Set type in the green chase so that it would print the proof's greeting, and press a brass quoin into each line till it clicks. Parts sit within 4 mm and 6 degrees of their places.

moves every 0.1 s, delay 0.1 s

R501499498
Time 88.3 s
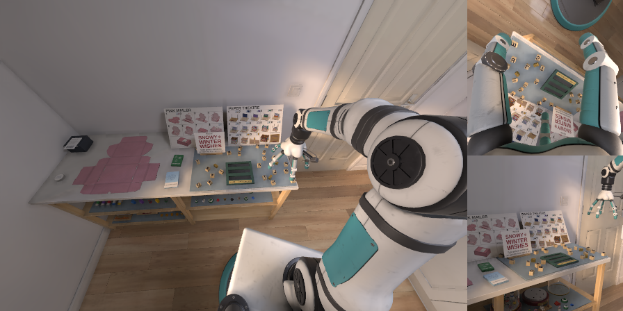C552 R563652359500600500405500530158t500410647i585472647m553573647r447573647l415472647e556536272

Ri502499499l498499499
Ri510497495l490497495
Ri519494489l481494489
Ri518494489l482494489
Ri516495489l484495489
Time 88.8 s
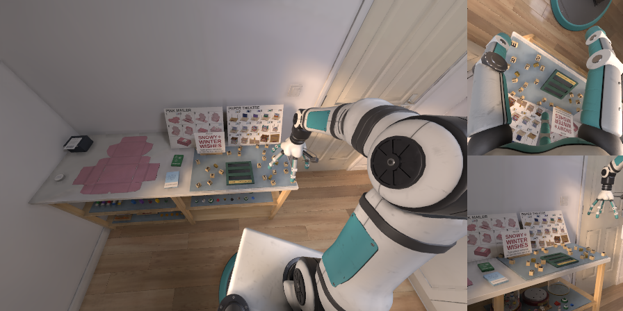C552 R563652359500600500405500530158t500410647i597468641m553573647r447573647l403468641e556536272

Ri513496490l487496490
hold
hold
hold
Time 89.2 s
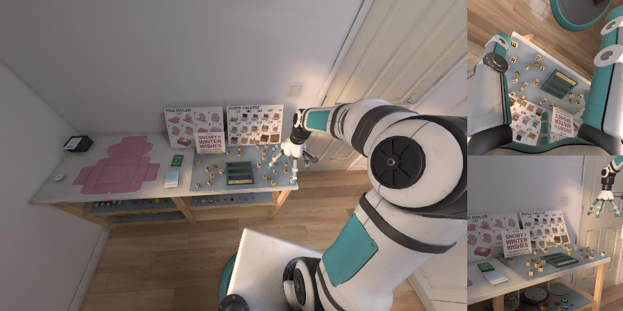C552 R563652359500600500405500530158t500410647i612464630m553573647r447573647l388464630e556536272

B503503505
B511510516
B522520532
B532529547
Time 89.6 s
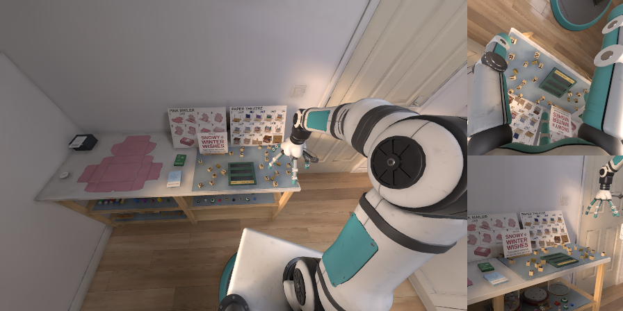C552 R563652360500600500405500530158t500410647i613463629m553573647r447573647l387463629e556536273

B539536557
B543540563
B543541565
B540539561
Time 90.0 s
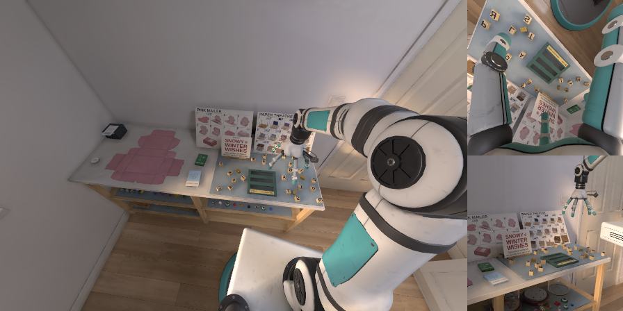C552 R563652359500600500405500530158t500410647i613463629m553573647r447573647l387463629e558536269

B534533553
B527525541
B517515527
B507506511
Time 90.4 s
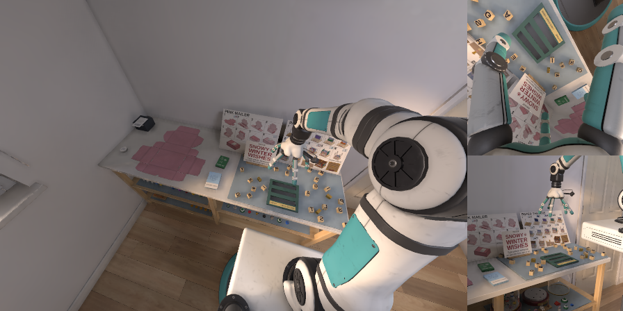C552 R564652358500600500405501530158t500410647i613463629m553573647r447573647l387463629e558536269

hold
hold
hold
hold
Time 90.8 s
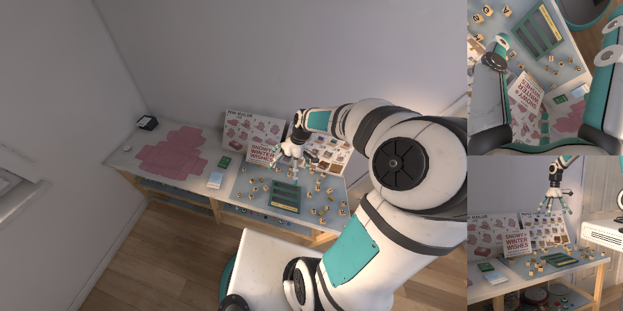C552 R564652359500600500405500530158t500410647i613463629m553573647r447573647l387463629e556536272

hold
hold
hold
R501499498
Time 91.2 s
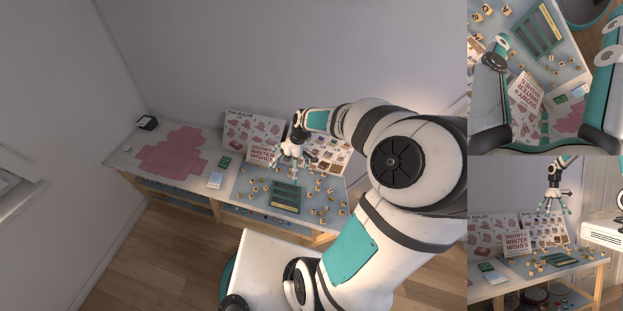C552 R564652359500600500405500530158t500410647i613463629m553573647r447573647l387463629e556536272

R501502499
R500508499e500509501
R500515499e500517500
R501521498e500522500
